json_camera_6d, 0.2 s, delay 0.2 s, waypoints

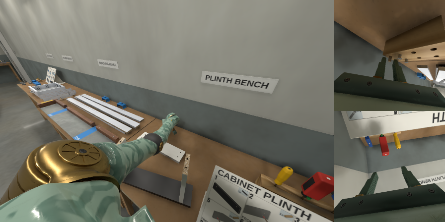R 487 196 206, 33 10 94, -91 -21 34, 66. L 8 103 929, -14 22 97, -98 10 -17, 20. Base. Head 49 31. Camera 627, 0 -86 -51
{"right": {"position": [0.487, 0.196, 0.206], "rotation": [-0.236, 0.971, -0.022, -0.914, -0.214, 0.344], "gripper": 0.066}, "left": {"position": [0.008, 0.103, 0.929], "rotation": [0.130, 0.971, -0.201, -0.981, 0.097, -0.166], "gripper": 0.020}, "base": [0.000, 0.000, 0.000], "head": [0.853, 0.535]}

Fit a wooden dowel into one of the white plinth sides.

{"right": {"position": [0.487, 0.196, 0.206], "rotation": [-0.236, 0.971, -0.022, -0.914, -0.214, 0.344], "gripper": 0.066}, "left": {"position": [0.008, 0.104, 0.928], "rotation": [0.130, 0.971, -0.201, -0.981, 0.097, -0.166], "gripper": 0.000}, "base": [0.000, 0.000, 0.001], "head": [0.842, 0.536]}
